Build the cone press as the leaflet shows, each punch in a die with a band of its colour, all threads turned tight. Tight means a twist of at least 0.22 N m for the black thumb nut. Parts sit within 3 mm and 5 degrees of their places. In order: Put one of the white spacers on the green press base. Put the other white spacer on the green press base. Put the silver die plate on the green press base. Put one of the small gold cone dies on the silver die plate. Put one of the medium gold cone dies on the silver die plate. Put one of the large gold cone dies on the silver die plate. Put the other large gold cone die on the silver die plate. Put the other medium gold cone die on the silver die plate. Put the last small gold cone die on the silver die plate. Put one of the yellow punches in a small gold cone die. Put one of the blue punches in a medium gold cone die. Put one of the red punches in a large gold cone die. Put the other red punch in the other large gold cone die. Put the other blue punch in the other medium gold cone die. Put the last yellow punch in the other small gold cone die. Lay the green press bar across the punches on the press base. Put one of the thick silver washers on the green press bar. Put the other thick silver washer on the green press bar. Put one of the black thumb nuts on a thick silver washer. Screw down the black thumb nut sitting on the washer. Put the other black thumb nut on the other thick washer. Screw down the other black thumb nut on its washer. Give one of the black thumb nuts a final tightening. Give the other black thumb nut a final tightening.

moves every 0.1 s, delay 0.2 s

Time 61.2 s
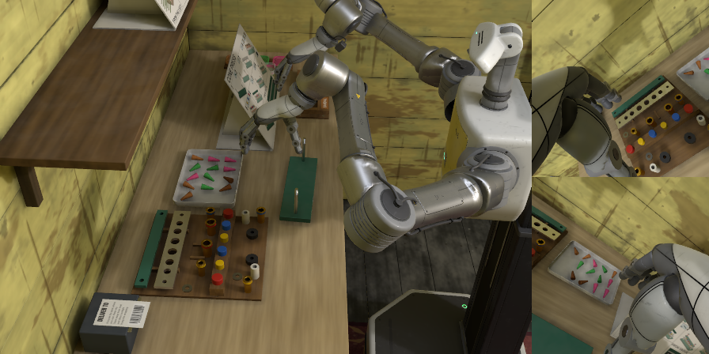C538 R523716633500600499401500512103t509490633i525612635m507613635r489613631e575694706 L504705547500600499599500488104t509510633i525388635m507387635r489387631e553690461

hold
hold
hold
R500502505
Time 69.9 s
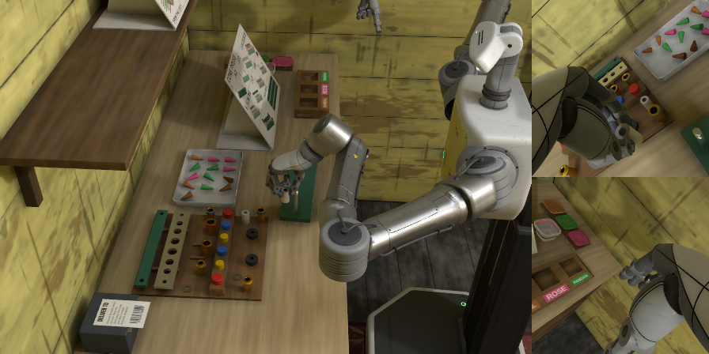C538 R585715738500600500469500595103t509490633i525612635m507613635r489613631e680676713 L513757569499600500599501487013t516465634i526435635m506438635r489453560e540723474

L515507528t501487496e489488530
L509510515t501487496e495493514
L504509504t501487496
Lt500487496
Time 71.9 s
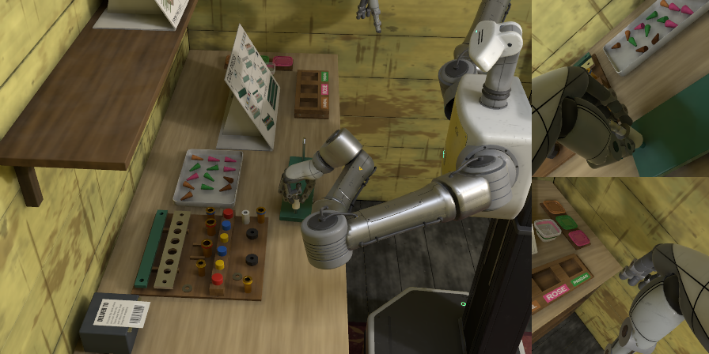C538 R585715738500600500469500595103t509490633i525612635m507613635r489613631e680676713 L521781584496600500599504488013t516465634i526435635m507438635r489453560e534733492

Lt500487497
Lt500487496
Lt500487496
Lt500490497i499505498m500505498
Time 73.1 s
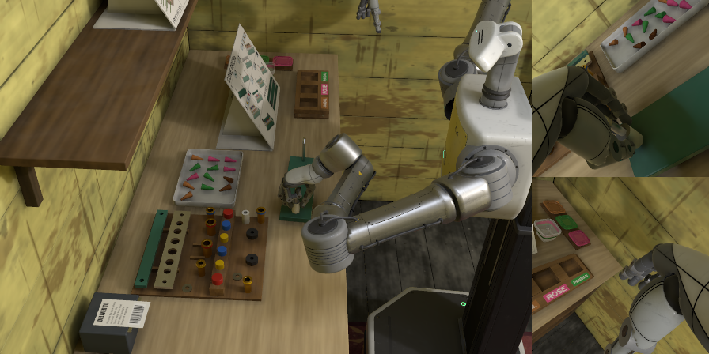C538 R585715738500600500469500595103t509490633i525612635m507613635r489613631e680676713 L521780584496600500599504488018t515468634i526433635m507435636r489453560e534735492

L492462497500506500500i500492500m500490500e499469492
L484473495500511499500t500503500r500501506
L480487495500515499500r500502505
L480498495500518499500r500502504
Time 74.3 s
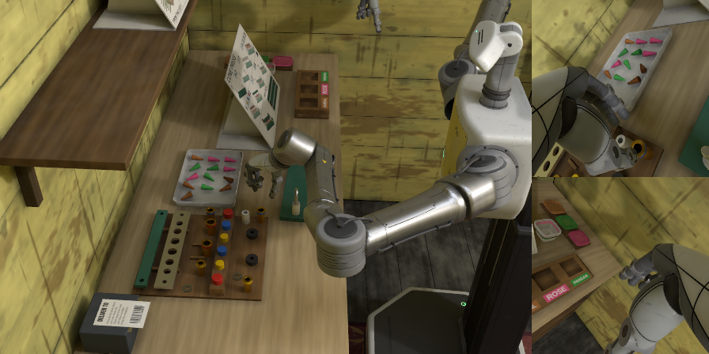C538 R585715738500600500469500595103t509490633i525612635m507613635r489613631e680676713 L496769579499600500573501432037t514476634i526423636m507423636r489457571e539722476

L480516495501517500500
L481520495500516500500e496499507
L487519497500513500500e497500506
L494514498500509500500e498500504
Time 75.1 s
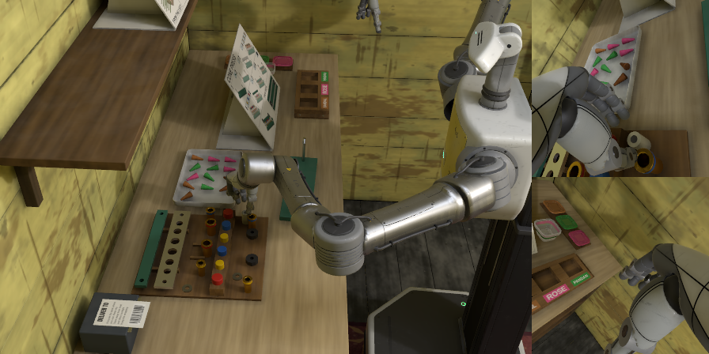C538 R585715738500600500469500595103t509490633i525612635m507613635r489613631e681676713 L485779577500600500547500412037t514476634i526423636m507423636r489457571e539722477

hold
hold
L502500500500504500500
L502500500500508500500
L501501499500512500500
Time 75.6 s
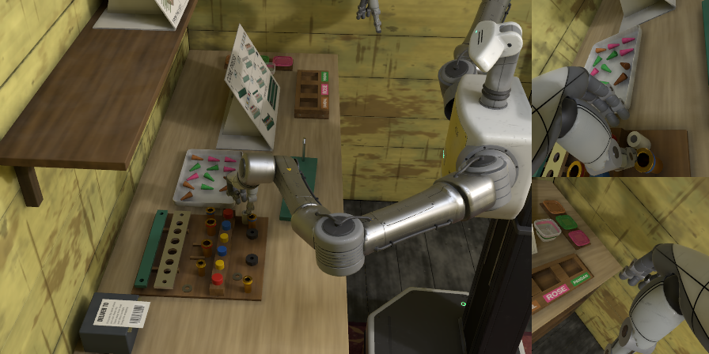C538 R585715738500600500469500595103t509490633i525612635m507613635r489613631e681676713 L485779577500600500547500412037t514476634i526423636m507423636r489457571e539722477

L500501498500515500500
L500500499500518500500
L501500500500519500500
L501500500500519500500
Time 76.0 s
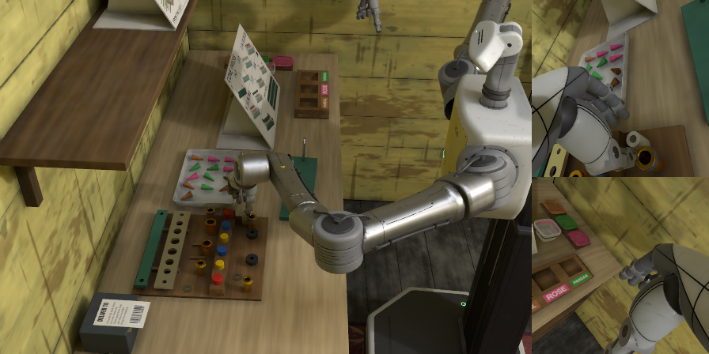C538 R585715738500600500469500595103t509490633i525612635m507613635r489613631e681676713 L485779577500600500532500405037t514476634i526423636m507423636r489457571e538721479

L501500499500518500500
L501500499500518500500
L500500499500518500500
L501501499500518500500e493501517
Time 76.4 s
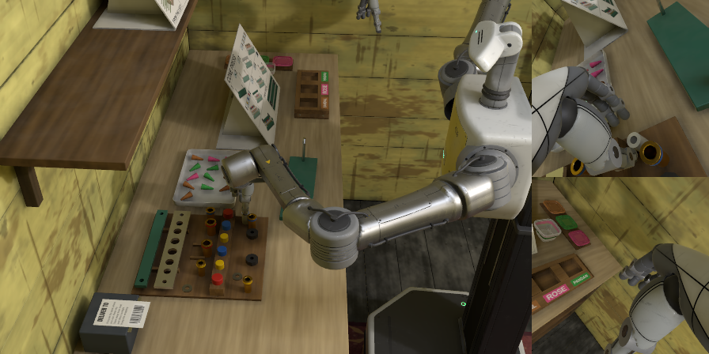C538 R585715738500600500469500595103t509490633i525612635m507613635r489613631e681676713 L485779577500600500505500400037t514476634i526423636m507423636r489457571e536723483

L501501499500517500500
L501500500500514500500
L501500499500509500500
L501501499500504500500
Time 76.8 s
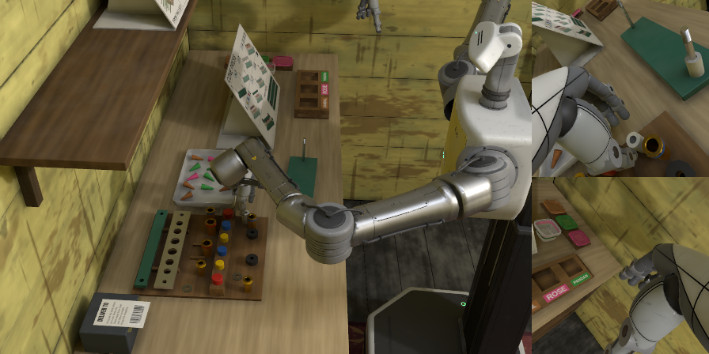C538 R585715738500600500469500595103t509490633i525612635m507613635r489613631e681676713 L485779578500600500476500403037t514476634i526423636m507423636r489457571e534724489

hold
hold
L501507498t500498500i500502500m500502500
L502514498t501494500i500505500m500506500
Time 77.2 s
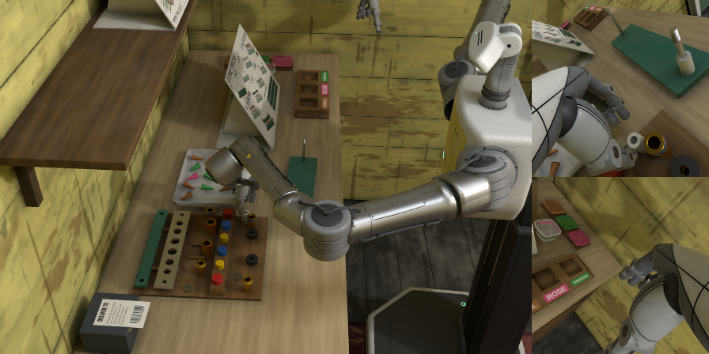C538 R585715738500600500469500595103t509490633i525612635m507613635r489613631e681676713 L485779578500600500470500404037t514476634i526423636m507423636r489457571e533725490

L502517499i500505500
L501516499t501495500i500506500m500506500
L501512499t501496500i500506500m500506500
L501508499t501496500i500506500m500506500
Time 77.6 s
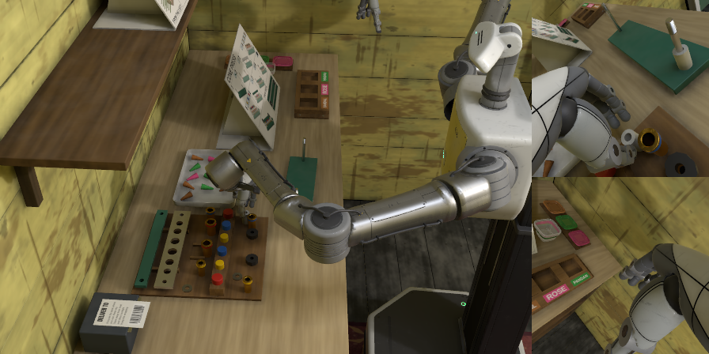C538 R585715738500600500469500595103t509490633i525612635m507613635r489613631e681676713 L485784577500600500471500404027t515471634i526428636m507428636r489457571e533728490

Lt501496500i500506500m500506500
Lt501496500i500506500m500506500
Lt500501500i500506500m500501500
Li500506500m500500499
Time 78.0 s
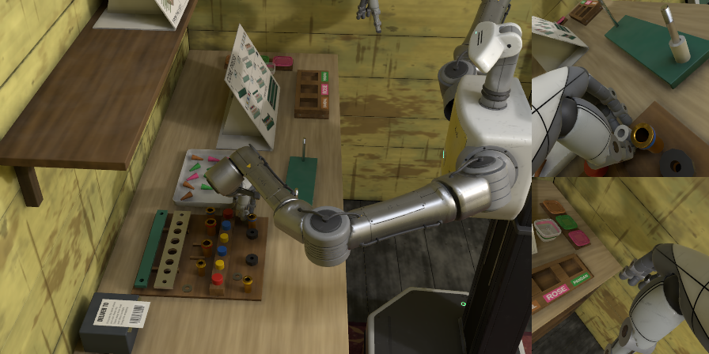C538 R585715738500600500469500595103t509490633i525612635m507613635r489613631e681676713 L485787577500600500471500404017t516467634i526435636m507434636r489457571e534729491

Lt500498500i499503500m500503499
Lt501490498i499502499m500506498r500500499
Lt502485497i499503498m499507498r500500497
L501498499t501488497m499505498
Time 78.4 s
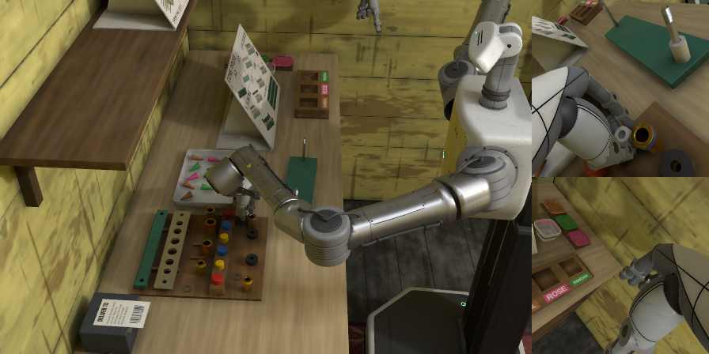C538 R585715738500600500469500595103t509490633i525612635m507613635r489613631e681676713 L485787577500600500471500404016t515469635i526439636m507435636r489457571e534729491

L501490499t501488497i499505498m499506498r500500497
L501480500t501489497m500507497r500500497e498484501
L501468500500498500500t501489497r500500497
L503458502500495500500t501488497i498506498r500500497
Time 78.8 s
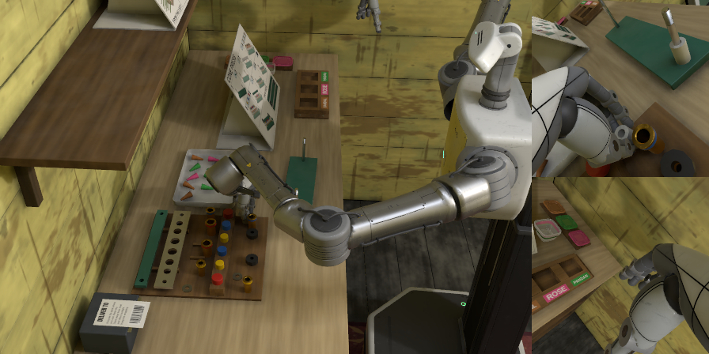C538 R585715738500600500469500595103t509490633i525612635m507613635r489613631e681676713 L485785577500600500471500404013t516466635i526438636m506436636r489457568e534728490

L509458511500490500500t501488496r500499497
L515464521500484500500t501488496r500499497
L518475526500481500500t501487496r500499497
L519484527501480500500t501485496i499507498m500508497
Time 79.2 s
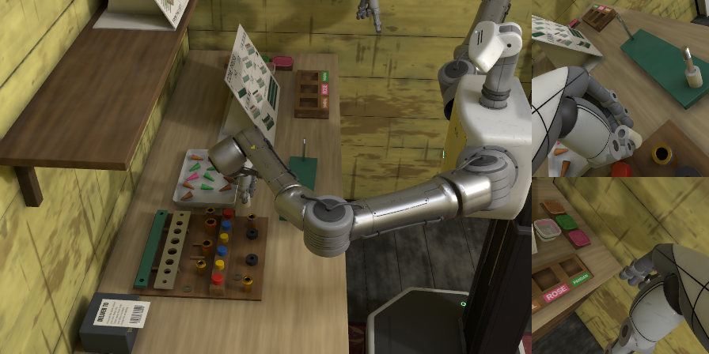C538 R585715738500600500469500595103t509490633i525612635m507613635r489613631e681676713 L487769580500600500478500402013t516466635i526438636m507436636r489456565e533719489

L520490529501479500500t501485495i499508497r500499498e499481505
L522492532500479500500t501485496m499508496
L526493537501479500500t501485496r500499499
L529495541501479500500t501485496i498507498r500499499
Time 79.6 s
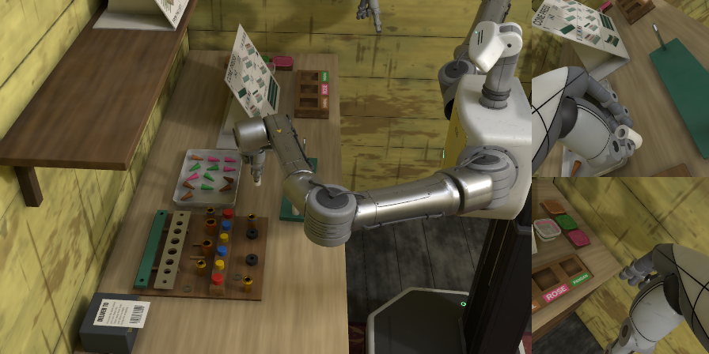C538 R585715738500600500469500595103t509490633i525612635m507613635r489613631e681676713 L494761592500600500507500400012t516466634i526438636m507436636r489455561e534711489

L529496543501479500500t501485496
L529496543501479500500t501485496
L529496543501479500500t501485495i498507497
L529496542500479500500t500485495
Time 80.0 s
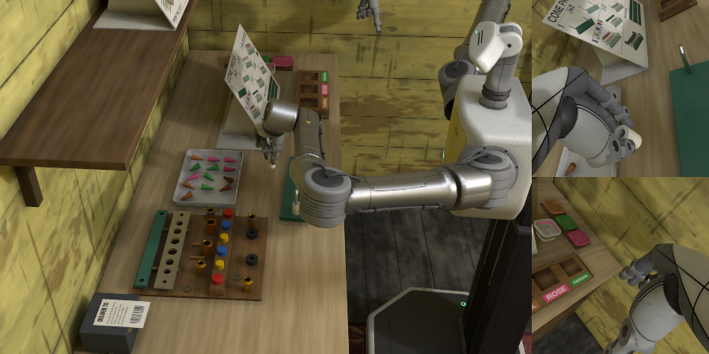C538 R585715738500600500469500595103t509490633i525612635m507613635r489613631e680676713 L506758611500600500540500409012t516466634i526439636m506437635r489454560e530707502

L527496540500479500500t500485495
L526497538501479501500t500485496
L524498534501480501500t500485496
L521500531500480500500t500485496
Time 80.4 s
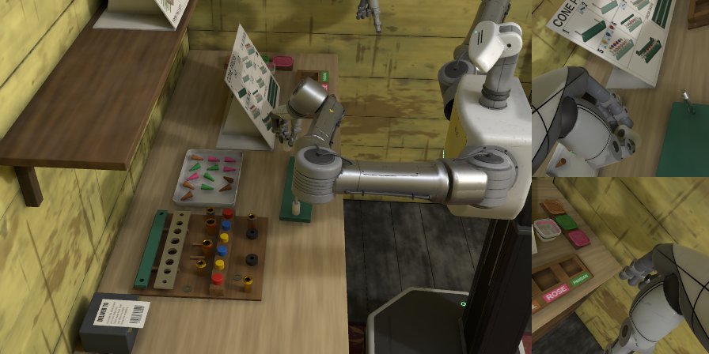C538 R585715738500600500469500595103t509490633i525612635m507613635r489613631e680676713 L516757627501600499563499423012t516466634i526438635m506437635r489454560e528706518

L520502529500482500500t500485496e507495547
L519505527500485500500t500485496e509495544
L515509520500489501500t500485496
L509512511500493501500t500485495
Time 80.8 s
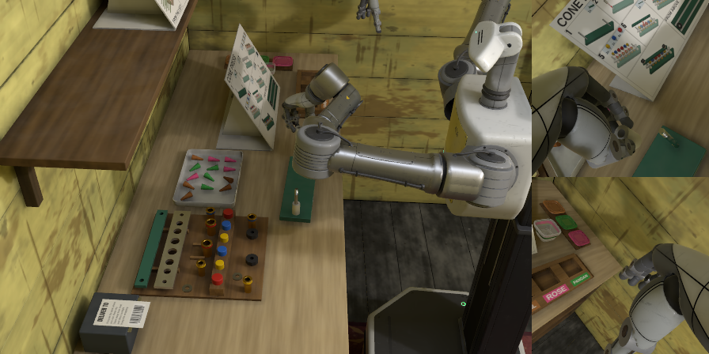C538 R585715738500600500469500595103t509490633i525612635m507613635r489613631e680676713 L525756642500600500583499444012t516466634i526438635m506437635r489454560e530706538

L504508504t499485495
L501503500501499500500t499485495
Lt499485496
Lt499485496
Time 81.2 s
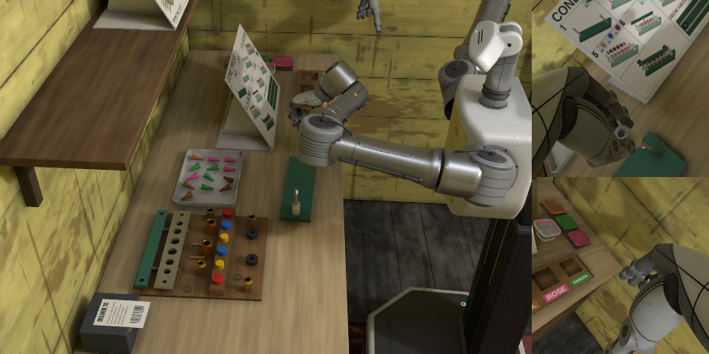C538 R585715738500600500469500595103t509490633i525612635m507613635r489613631e680676713 L529760648500600500589500454012t516466634i526438635m506437635r489454560e532706548

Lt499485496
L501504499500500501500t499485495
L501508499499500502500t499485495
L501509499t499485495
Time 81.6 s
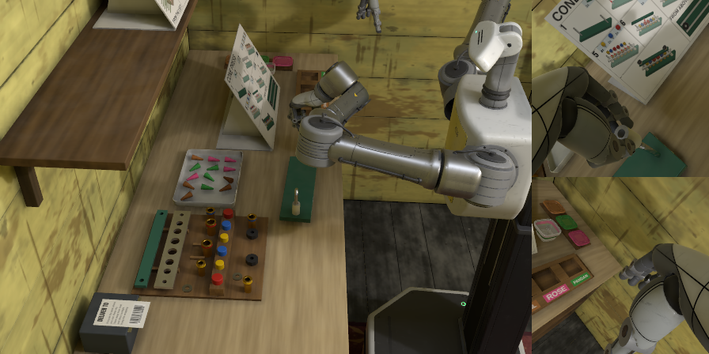C538 R585715738500600500469500595103t509490633i525612635m507613635r489613631e680676713 L529760648500600500589500454012t516466634i526438635m506437635r489454560e532707548

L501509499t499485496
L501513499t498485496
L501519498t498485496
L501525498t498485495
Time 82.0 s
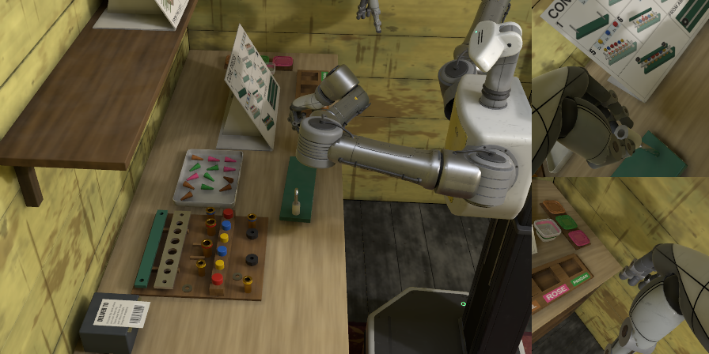C538 R585715738500600500469500595103t509490633i525612635m507613635r489613631e680676713 L529763648498600499589501454012t516466634i526438635m506437635r489454560e532708549

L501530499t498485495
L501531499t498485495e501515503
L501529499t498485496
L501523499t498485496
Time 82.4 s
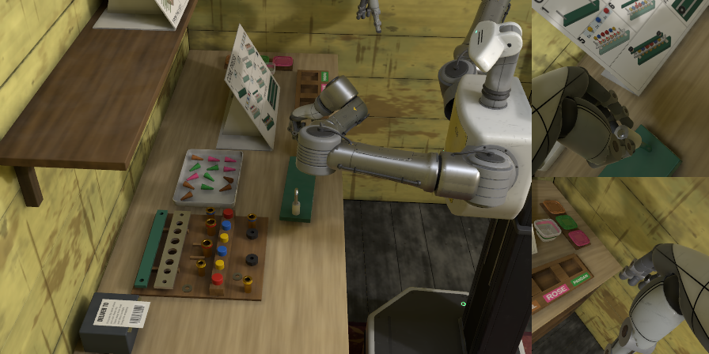C538 R585715738500600500469500595103t509490633i525612635m507613635r489613631e680676713 L529773648498600499589501454012t516466634i526438635m506437635r489454560e532715549

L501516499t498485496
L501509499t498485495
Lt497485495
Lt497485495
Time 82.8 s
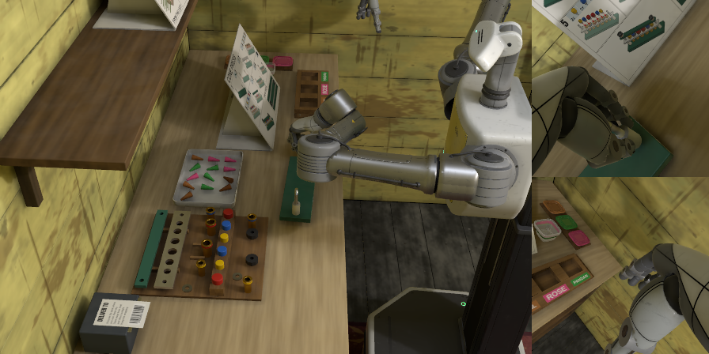C538 R585715738500600500469500595103t509490633i525612635m507613635r489613631e680676713 L529784648498600499589501454012t516466634i526438635m506437635r489454560e532721550

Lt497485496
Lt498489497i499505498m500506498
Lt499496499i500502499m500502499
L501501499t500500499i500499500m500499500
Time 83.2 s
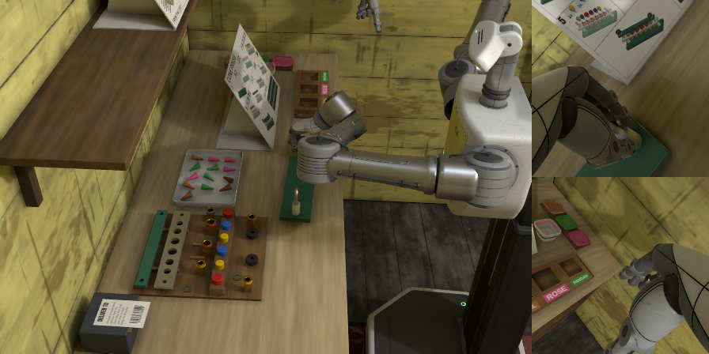C538 R585715738500600500469500595103t509490633i525612635m507613635r489613631e680676713 L529784648498600499589501454012t516466634i526438635m506437635r489454560e532721550

Lt500501500
L501500499i500499500m500499500
L500491499t500501500i500499500
L500480499t500503500i500497500m500497500
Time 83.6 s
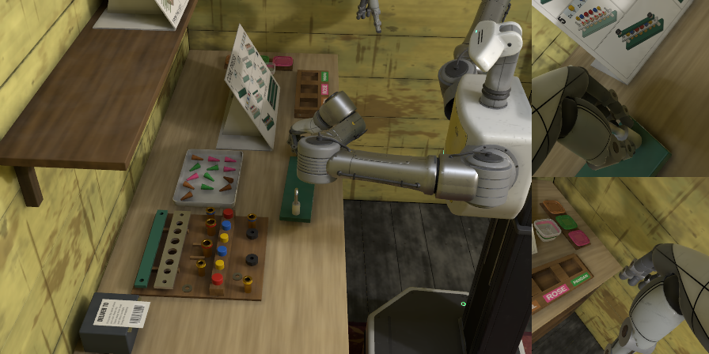C538 R585715738500600500469500595103t509490633i525612635m507613635r489613631e680676713 L529784648498600499589501454016t515468634i526437635m506436635r489454560e532722550

L501467498t499506500i500491500m500491500r500501503
L500458497t499508500i499488500m500489500r500501506e500470499
L491459489500499500500t498509500i500487500m500488500r500501507e497469488
L482467479500498500500t498510500i500488500m501489500r500501506
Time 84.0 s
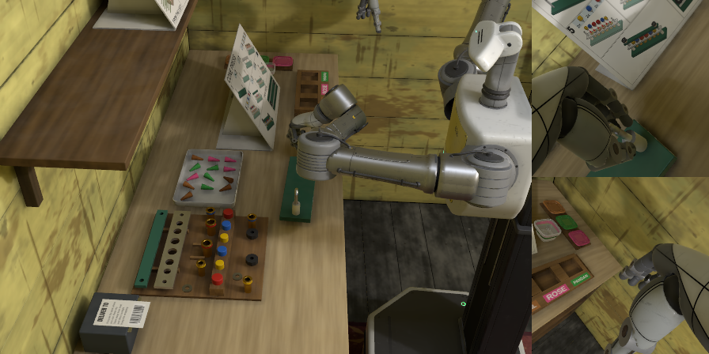C538 R585715738500600500469500595103t509490633i525612635m507613635r489613631e680676713 L529776648498600499589501454022t515471634i526434635m506432635r489454560e532717549

L472480468500496500500t499508500i500491500m501491500r500501505
L467490462500495500500r500501504
L465497460500495499500t500501500
L465499460500495499500i500499500e496497463
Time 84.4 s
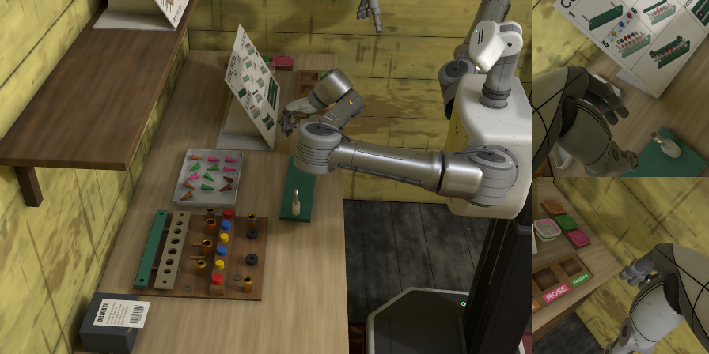C538 R585715738500600500469500595103t509490633i525612635m507613635r489613631e680676713 L522762640498600499590502457048t513482634i526418635m507418636r489456569e530708540

L465500460500495500500e498496465
L465500460500496500500
L465501460500496500500
L464501460500496500500
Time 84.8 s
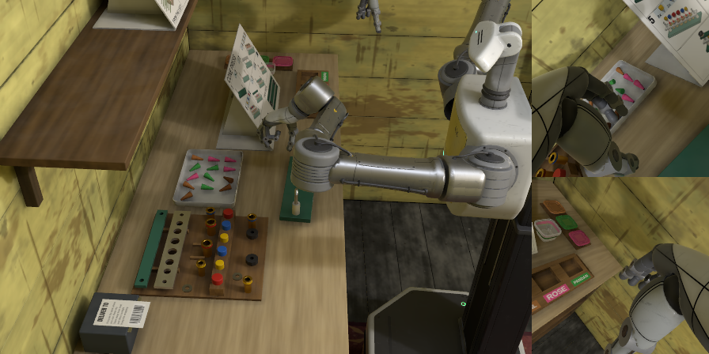C538 R585715738500600500469500595103t509490633i525612635m507613635r489613631e680676713 L507761624499600500593501463051t513483634i526416635m507415636r489456571e528707524

L465500460500496500500
L465500460500496500500e503498473
Re498499502 L465500460500496501500e505496474
L465501460500496501500e505496475
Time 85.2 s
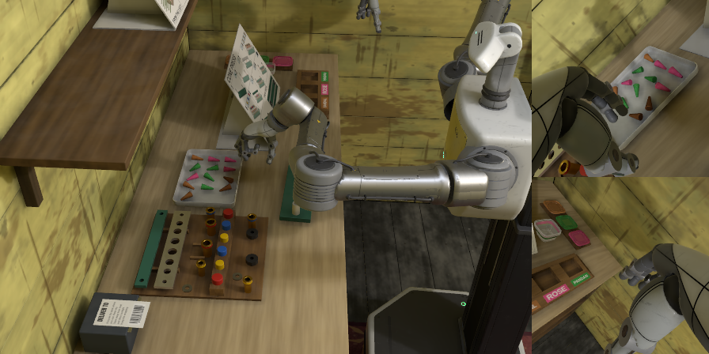C538 R585715738500600500469500595103t509490633i525612635m507613635r489613631e680677713 L492761607500600500595500469051t513483634i526416635m507415636r489456571e529709509

L465502460500495500500
L464499460500495500500
L465500460500496500500
L465500460500496501500
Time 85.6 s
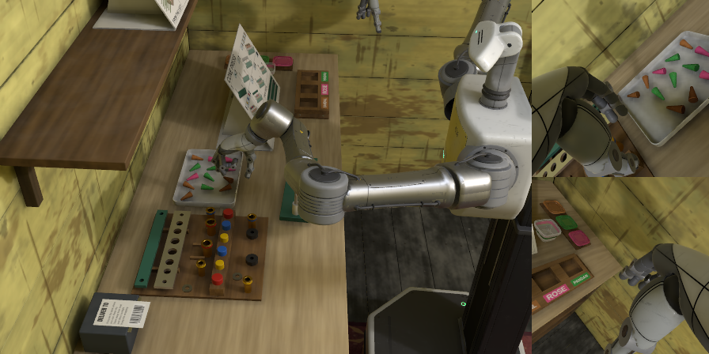C538 R585715738500600500469500595103t509490633i525612635m507613635r489613631e681676713 L476761590500600500597500475051t513483634i526416635m507415636r489456571e531708498

L466501460500496501500
L465501460500496500500e503498491
L465502461500496500500
L465504460500495501500
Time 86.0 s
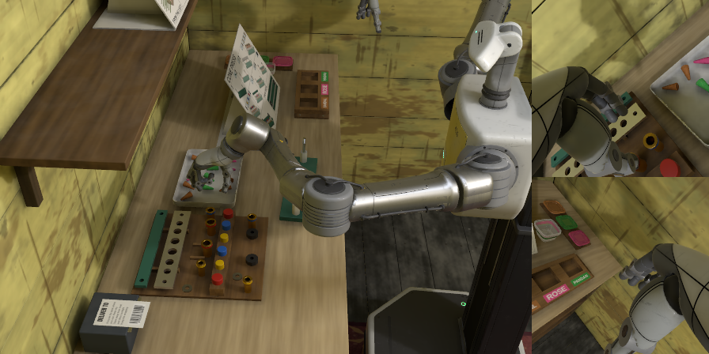C538 R585715738500600500469500595103t509490633i525612635m507613635r489613631e681676713 L461761573500600500598500481051t513483634i526416635m507415636r489456571e533709491

L467511461500494501500
L469518464500494501500
L474528471500495501500
L482535479500496501500e497517504
